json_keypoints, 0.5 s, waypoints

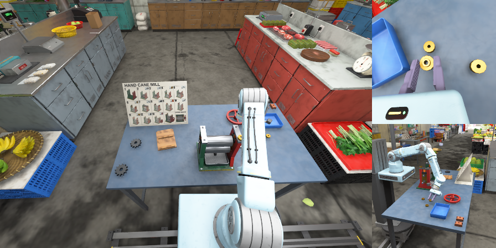R 575 -320 49, -24 -76 -60, -95 30 0, 29. Base. Head 0 49. Camera 18 184 779, 65 0 -76, 0 -100 0
{"arm": {"points": [604.1, -229.0, 121.6, 598.3, -327.5, 49.1, 551.6, -312.8, 49.3]}, "base": [0.0, 0.0, 0.000], "head": [-0.002, 0.860]}

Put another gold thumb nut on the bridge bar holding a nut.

{"arm": {"points": [604.0, -229.0, 127.9, 593.4, -326.1, 55.4, 556.1, -314.3, 55.6]}, "base": [-0.1, 0.0, 0.000]}
